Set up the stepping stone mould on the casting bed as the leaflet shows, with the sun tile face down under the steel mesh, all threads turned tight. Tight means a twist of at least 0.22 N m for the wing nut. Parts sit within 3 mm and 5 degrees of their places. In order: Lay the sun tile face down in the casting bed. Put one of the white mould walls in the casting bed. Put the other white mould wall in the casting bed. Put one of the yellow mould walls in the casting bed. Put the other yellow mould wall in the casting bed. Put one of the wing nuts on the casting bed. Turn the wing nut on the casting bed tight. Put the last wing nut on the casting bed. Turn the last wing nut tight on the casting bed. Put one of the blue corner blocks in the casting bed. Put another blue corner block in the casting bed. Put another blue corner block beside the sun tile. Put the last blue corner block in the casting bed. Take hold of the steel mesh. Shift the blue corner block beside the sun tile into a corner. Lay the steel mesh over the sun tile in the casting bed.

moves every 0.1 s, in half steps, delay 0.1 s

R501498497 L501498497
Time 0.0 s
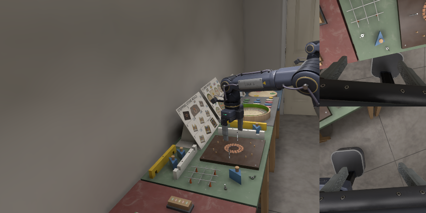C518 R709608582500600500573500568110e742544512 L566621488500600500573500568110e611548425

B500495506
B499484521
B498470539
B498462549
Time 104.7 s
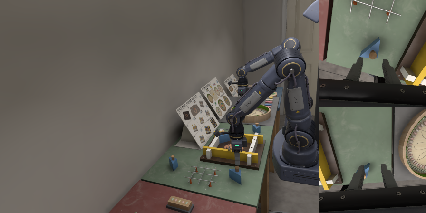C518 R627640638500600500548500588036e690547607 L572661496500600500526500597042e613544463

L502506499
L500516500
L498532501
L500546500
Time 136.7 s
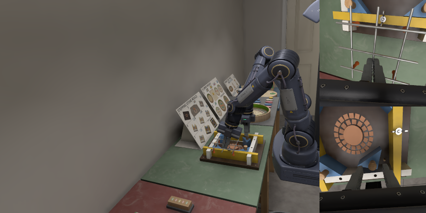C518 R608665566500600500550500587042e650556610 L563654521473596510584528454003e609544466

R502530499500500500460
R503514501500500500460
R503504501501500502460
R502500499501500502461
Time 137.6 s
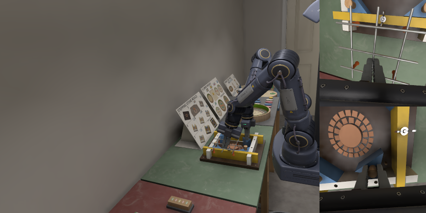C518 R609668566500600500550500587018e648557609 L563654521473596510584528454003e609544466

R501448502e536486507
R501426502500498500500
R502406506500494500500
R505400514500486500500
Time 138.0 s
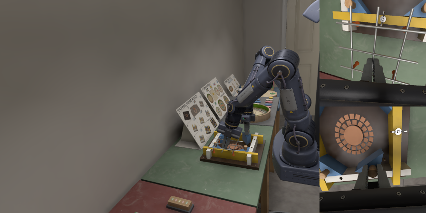C518 R608656566500600500549500587018e659553610 L563654521473596510584528454003e609544466

R518428529499468498500
R532468539499456498500
R537518528500466500500
R532550507
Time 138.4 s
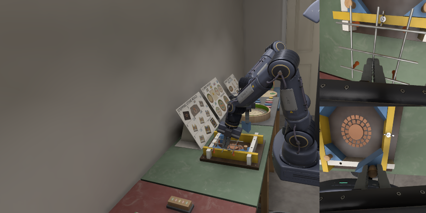C518 R612644572500600500530500595018e670550610 L563654521473596510584528454003e609544466

R518552497
R508534497e475512513
R503516498500500500500e485510510
hold
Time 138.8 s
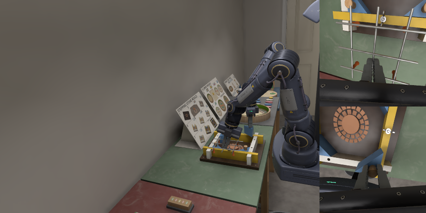C518 R616653573500600500524500597018e668551612 L563654521473596510584528454003e609544466

hold
hold
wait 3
R500500500
hold
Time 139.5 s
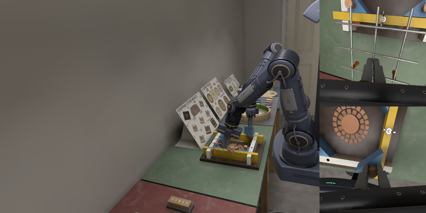C518 R616654573500600500524500597018e667552613 L563654521473596510584528454003e609545466

hold
hold
R501508497500498500500
R499520498
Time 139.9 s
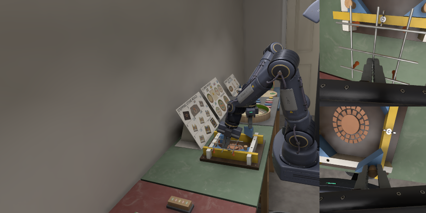C518 R615654573500600500524500597018e667552613 L563654521473596510584528454003e609545466

R499534498
R502542499
R504538499
R507530500
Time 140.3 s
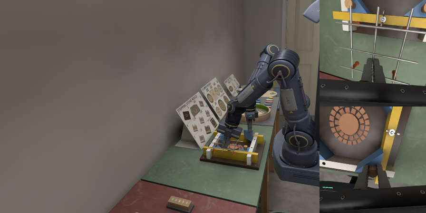C518 R615661573500600500523500597018e661555614 L563654521473596510584528454003e609545466

R507524500
R504520499
R500518500
R500514500
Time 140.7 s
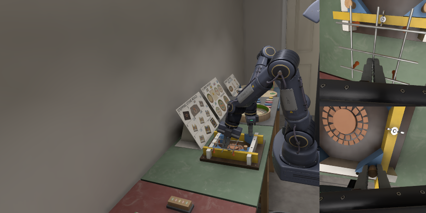C518 R616667573500600500523500597018e656557615 L563654521473596510584528454003e609544466

R502508499
hold
hold
R503500501500500500518
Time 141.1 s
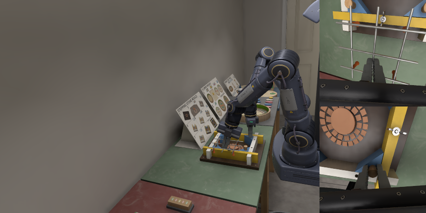C518 R616669573500600500523500597018e655557615 L563654521473596510584528454003e609544466

hold
hold
hold
R502500499
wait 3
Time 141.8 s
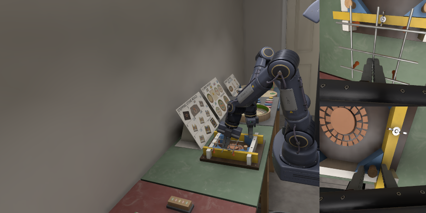C518 R616669573500600500523500597036e655557615 L563654521473596510584528454003e609545466

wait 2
L504498502
R502486499 L507500510
R502472503 L515500521
R505454521500502500500 L527500542
R510444542500504500500 L536502563501498502500
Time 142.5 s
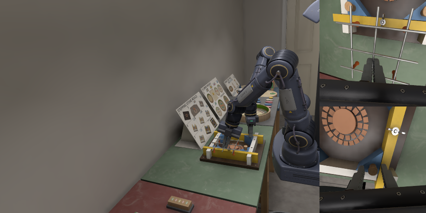C518 R616666573500600500523500597036e658556614 L564654523473596510584528454003e608545468

R517448574500508500500 L546502580
R521460597500512500500 L552504593
R523464611500514500500 L554504596
R522464613500514500500 L554506596
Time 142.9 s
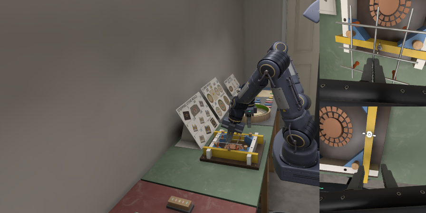C518 R619655590500600500530500595036e680550612 L574655542472596510584529455003e603546483

R523464611502512499500 L548512584
R520464610502512499500 L539520568
R521466607502512499500 L523524537
R522466606500514500500 L510522515
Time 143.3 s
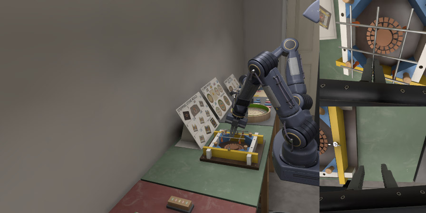C518 R622648612500600500538500593036e689548609 L583658558472596510584529455003e601548496

R519466598500512500500e515504504 L504512502
R516470586502510499500
R512480560502508499500
R508488536
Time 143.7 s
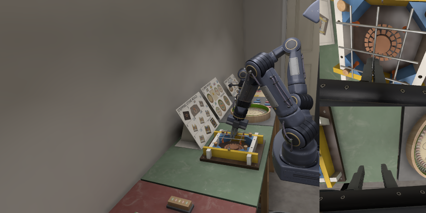C518 R626642633500600499546501589036e692548609 L584661560473596510584529455003e600549500

R506494515
hold
hold
hold
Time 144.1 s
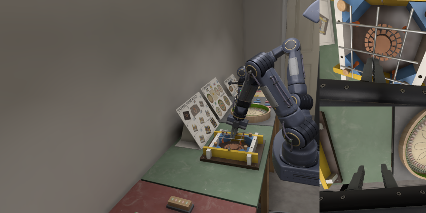C518 R627640638500600500547500588036e692548609 L584661560473596510584529455003e600549500

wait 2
R499498496 L501498497
hold
R501498494
L501500497
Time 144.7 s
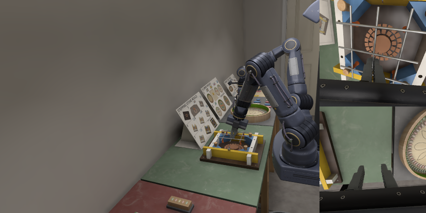C518 R627640638500600500547500588036e692548609 L584661560473596510584529455003e600549499

hold
L501500497
L502510496
L502524496500502500500
L502538496
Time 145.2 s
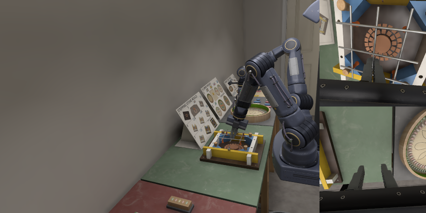C518 R627640638500600500547500588036e692548609 L584663560473596510584529454003e600549501

L501548497
L501548497
L502540499
L502530499
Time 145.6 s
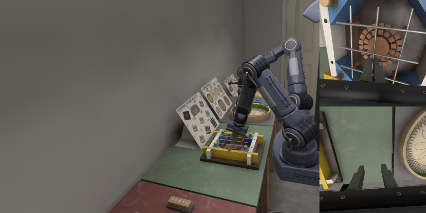C518 R627640638500600500547500588036e692548609 L584673559473596510584529454003e599553510

L502520496
L502510496
L501502497
hold
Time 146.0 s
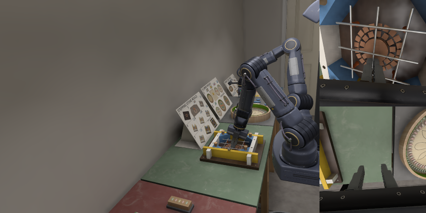C518 R627640638500600500547500588036e692548609 L584677560473596511584529454003e599554512

hold
L501502497502500499510
hold
L501502497500500500500
hold
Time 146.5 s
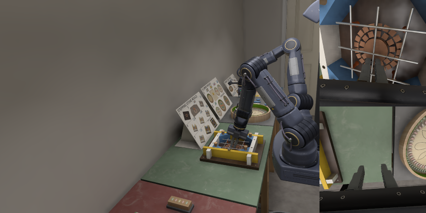C518 R627640638500600500547500588036e692548609 L584677559473596511584529454013e598554512

L502490499
L502478499
L501454497
L498426494502498499500
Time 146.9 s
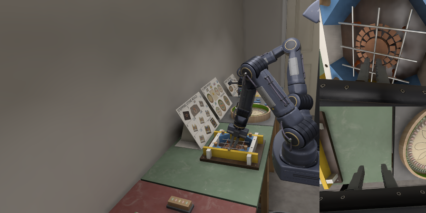C518 R627640638500600500547500588036e692548609 L584672560473596511584529454013e599552508

L487416475504484495500
L470428443508464490500
L454442413509446484540
L450460399509436482540
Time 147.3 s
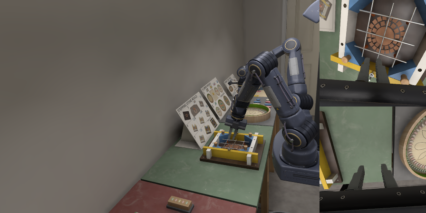C518 R627640638500600500547500588036e692548609 L578657549477597509594525476013e602546487

L446468394509430482540
L446470397507430483540
L444470395506430484540
L446470394503430483533
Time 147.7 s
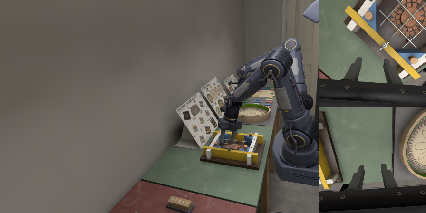C518 R627640637500600500547500588036e692548609 L567650526486599506595512529062e607545470

L447470395501432484500
L446468397500430486500
L446470397498432487500
L452474406498438489500
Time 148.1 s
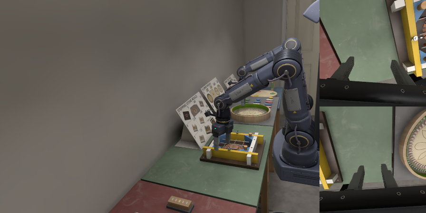C518 R627640637500600500547500588036e692548609 L555644505495600502570502571080e612544463

L462478424499450491500
R502498499 L475484449498466494500
L486492473498482497500
hold
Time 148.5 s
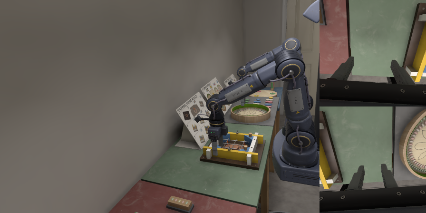C518 R627640637500600500547500588036e692548609 L549641493500600501549499587080e611545462

hold
hold
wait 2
L503498501
hold
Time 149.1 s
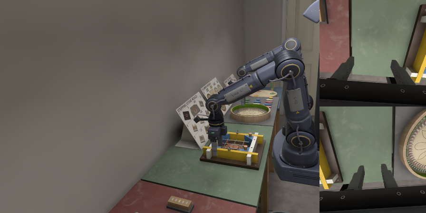C518 R627640637500600500547500588036e692548609 L549641493500600500548500588080e611545463

hold
hold
hold
hold
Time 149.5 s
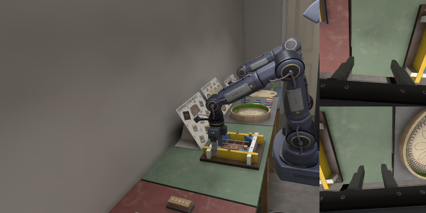C518 R627640637500600500547500588036e692548609 L549640493500600500548500588080e611545463

hold
hold
hold
hold
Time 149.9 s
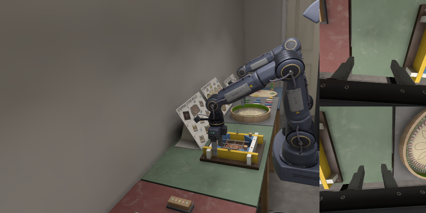C518 R627640637500600500547500588036e692548609 L549640493500600500548500588080e611545463

done
